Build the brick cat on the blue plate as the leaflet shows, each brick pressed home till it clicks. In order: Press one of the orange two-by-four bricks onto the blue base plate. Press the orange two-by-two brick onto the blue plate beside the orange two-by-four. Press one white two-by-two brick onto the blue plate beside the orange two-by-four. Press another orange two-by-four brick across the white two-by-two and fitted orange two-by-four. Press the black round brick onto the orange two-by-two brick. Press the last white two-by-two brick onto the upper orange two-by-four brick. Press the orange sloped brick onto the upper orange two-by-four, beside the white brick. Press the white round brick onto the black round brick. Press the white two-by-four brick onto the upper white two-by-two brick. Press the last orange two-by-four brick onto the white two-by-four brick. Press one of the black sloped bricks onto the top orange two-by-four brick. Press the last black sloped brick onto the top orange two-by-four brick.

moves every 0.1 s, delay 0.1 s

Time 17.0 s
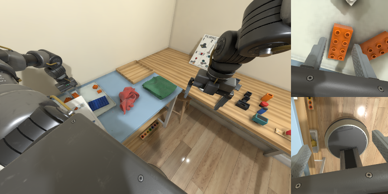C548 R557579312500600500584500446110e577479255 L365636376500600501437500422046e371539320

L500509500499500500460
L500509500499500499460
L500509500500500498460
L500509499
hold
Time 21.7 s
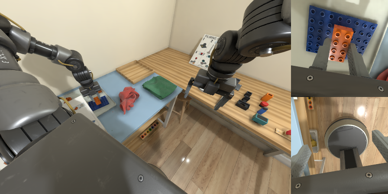C548 R558579312500600500584500446110e578479255 L415632361500600500582500557030e387517330

L506500503
hold
hold
L500502500
L500504501
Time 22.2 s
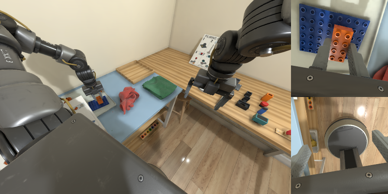C548 R558579312500600500584500446110e577479255 L417632362500600500583500555030e387517331

L500505501
L500505500
L500505500
L500505500
L500506499
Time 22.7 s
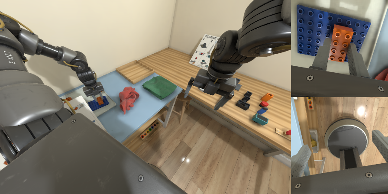C548 R558579312500600500584500446110e577479255 L417634362500600500583500555030e387519332

L500510499
L500512499
L500514499500500500500
L500515499
L500514499
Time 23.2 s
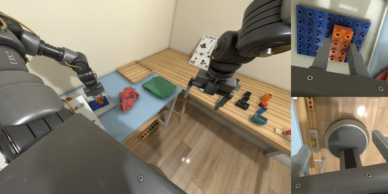C548 R557579313500600500584500446110e577479256 L417635363499600501583500555031e387520334

L500508499
L500504499
L500502499
hold
hold
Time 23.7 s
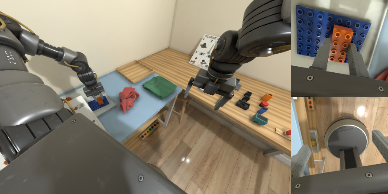C548 R558579312500600500584500446110e577479255 L417635362499600501583500555030e387519332

L500502499
hold
L500500499
L500498499
L500496499
R500500500 L500495500
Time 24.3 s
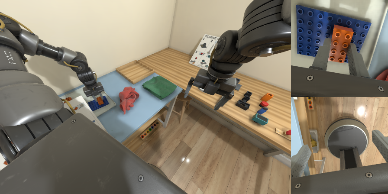C548 R558579312500600500584500446110e577479255 L417634362500600500583500555030e387519332

hold
L500499500
hold
hold
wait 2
L500502500
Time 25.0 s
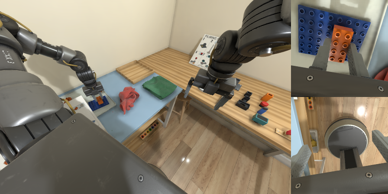C548 R557579312500600500584500446110e577479255 L417633362500600500583500555030e387518332

L500504500
L500505500
L500505500
L500507500
L500509500
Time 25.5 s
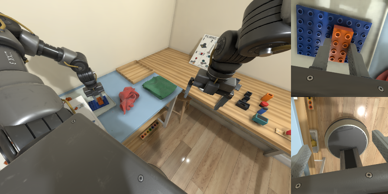C548 R557579313500600500584500446110e577479256 L417635363500600501583500555030e387520333

L500511500
L500513500
L500512500
L500510500
L500505500
R500500502 L500501500
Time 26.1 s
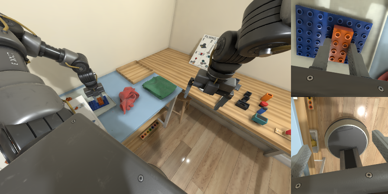C548 R557579313500600500584500446110e577479256 L417636363499600501583500555030e387521334

L500500500
hold
L500500500
R499500500 L499500499
hold
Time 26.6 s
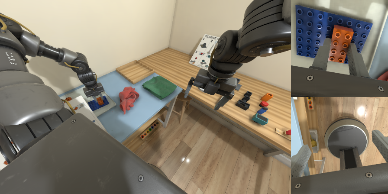C548 R558579312500600500584500446110e577479255 L417636362500600500583500555030e387520332

hold
L500500500500500500516
hold
hold
hold
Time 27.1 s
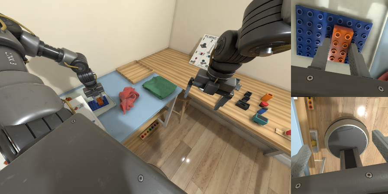C548 R557579312500600500584500446110e577479255 L417636362500600500583500555046e387520332

hold
hold
R501500500 L501500500
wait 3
L498491505500502500500
L494483511500505500500
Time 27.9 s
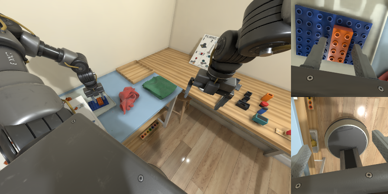C548 R558579312500600500584500446110e577479255 L417636362500600500584500555046e387519332

L488482520500510500500e506485498
L482486529500515500500
L476490539500519500500
L473493546500522500500
L471496549500523500500
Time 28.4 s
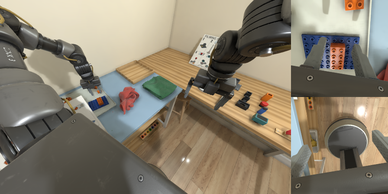C548 R558579312500600500584500446110e577479255 L408628378500600500595500532046e392516335

L471498548500523500500
L475500541501520500500
L480503534501517500500
L485505524501512501500
L491505515501507501500
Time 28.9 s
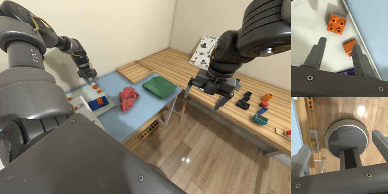C548 R558579312500600500584500446110e577479255 L395628399500600500600499495046e402523345

L496503506500503500500
L499501501500501500500
hold
hold
L500505500
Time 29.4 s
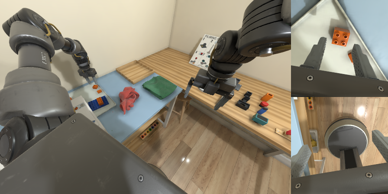C548 R558579312500600500584500446110e577479255 L393629402500600500600500491046e403524346

L500511500
L501516500500501500500
L502517500
L502516499
L501512499
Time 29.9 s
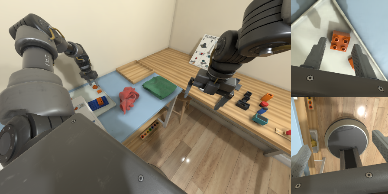C548 R558579312500600500584500446110e577479255 L394636402500600499599500490046e404529348

L501507500
hold
hold
L500499500500500500460
L500499499500500500460
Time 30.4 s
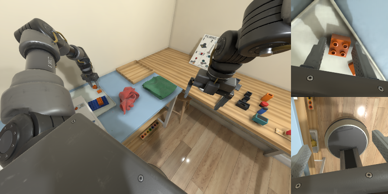C548 R558579312500600500584500446110e577479255 L394639402500600500599500490046e404531348

L500500500500500500460
L500500500500500500464
hold
hold
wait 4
L502489497500503500500
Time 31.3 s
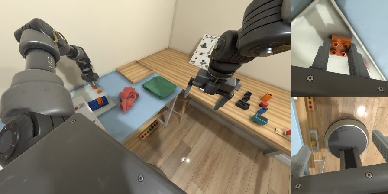C548 R558579312500600500584500446110e577479255 L394639402500600500599500490030e404531348

L506478492500506500500
L514474483500511500500
L522476474500517500500
L529483465500524500500
L535490459500529500500
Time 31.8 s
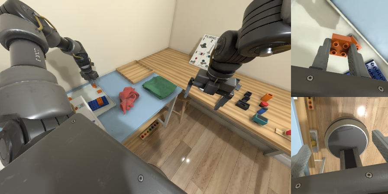C548 R558579312500600500584500446110e577479255 L403628392500600501593500464030e402515342

L538497455499532500500
L537500454499532500500
R500500500 L533504459499528500500
L528506466499523499500e511491501
L520507478499516499500
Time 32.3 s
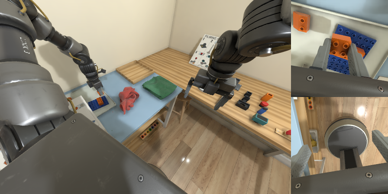C548 R557579313500600500584500446110e577479255 L421628370500600500562500422030e406505338

L512506487500510500500
L506503494
hold
hold
L500500500
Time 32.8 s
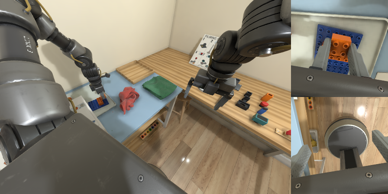C548 R557579312500600500584500446110e577479255 L424630366500600500555500417030e408505339

hold
L500502500
L500504500
L500506500
L500509500
L500510499
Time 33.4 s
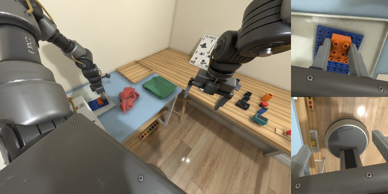C548 R557579312500600500584500446110e577479255 L424632366500600500555500417030e408507341

L499508499
L499506499
L500504499
L500504500
L500505500
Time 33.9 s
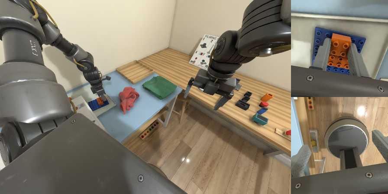C548 R557579312500600500584500446110e577479255 L424636366500600500555500417030e407510342

L500506500
L500507500
L500509500
L500509500
hold
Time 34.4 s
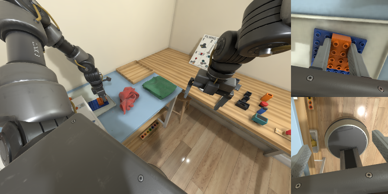C548 R557579313500600500584500446110e577479256 L423637367500600501555501417030e407512343

hold
L500504500
L500500500
R500500501
hold
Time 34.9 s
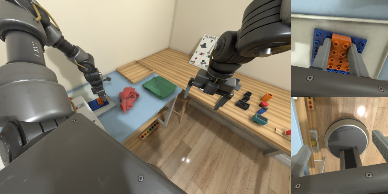C548 R557579312500600500584500446110e577479255 L424637366500600500555500417030e407511342

L500499499
hold
hold
hold
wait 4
L501499500500501500516
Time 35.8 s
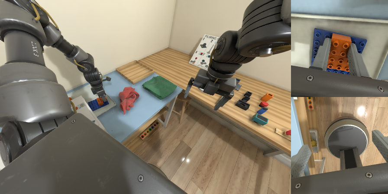C548 R558579312500600500584500446110e577479255 L424637366500600500555500417030e407511342

hold
L501500500500500500500
hold
L500500500
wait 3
L499489500
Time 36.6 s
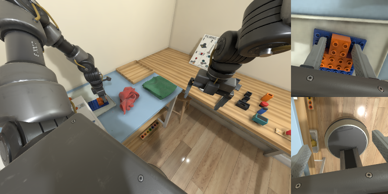C548 R558579312500600500584500446110e577479255 L424637366500600500555500416046e407511342

L496479500
L488478498500502500500
L478483497500504500500
L464489497500505500500
L452493497499506500500e481494482
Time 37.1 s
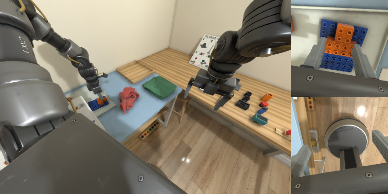C548 R557579312500600500584500446110e577479255 L417628366500600501552501414046e401504335

L445496496499508500500e481497483
L443498496500508500500e482500485
L450502495500507500500
L458504496500506501500
L470505498500504501500
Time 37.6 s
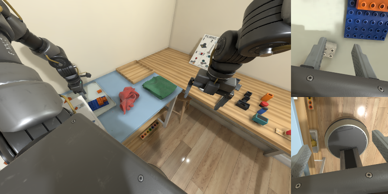C548 R558579312500600500584500446110e578479255 L389627363501600500540499408046e392504327

L481506499500502501500
L492504499500501500500
hold
hold
L500505500
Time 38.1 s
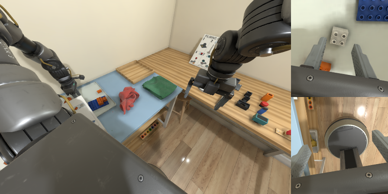C548 R558579312500600500584500446110e577479255 L382629363501600500537500407046e391506327

L500511500
L500515500500501500500
L500516501
L500515501
L501513500
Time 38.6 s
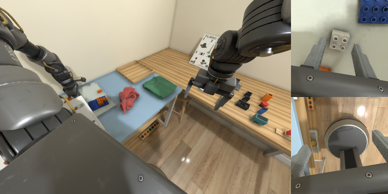C548 R558579312500600500584500446110e577479255 L382636363500600500536500407046e389512329

L501508500
hold
hold
L500499500501501500460
L500499500500501500460
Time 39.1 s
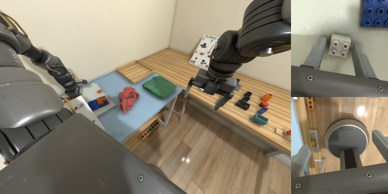C548 R558579312500600500584500446110e577479255 L382639363500600500536500407046e388514330

L500499500500500500460
L500500500500500500466
hold
hold
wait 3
L504490499500499500500
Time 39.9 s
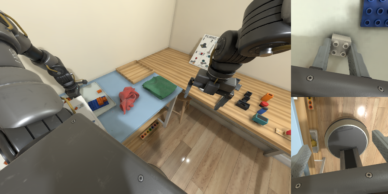C548 R558579312500600500584500446110e577479255 L382639363500600500535500406030e388514330

L510481497500497500500
L520478495500495500500
L529481494500494500500
L538485492500492500500
L543491491500491500500
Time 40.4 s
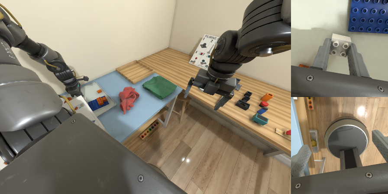C548 R557579312500600500584500446110e577479255 L392630361500600500543500410030e392505328

L539496492499491500500
L534500493499493500500e512498509
L524503495500495500500e509501508
L515505497500497500500e504503506
L507504498500498499500e500503503
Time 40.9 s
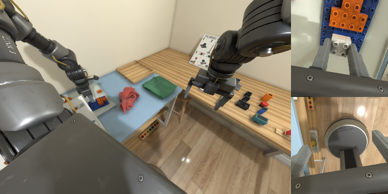C548 R557579312500600500584500446110e577479255 L410629357499600500554500416030e397504331

hold
hold
hold
L499501500
L498504499
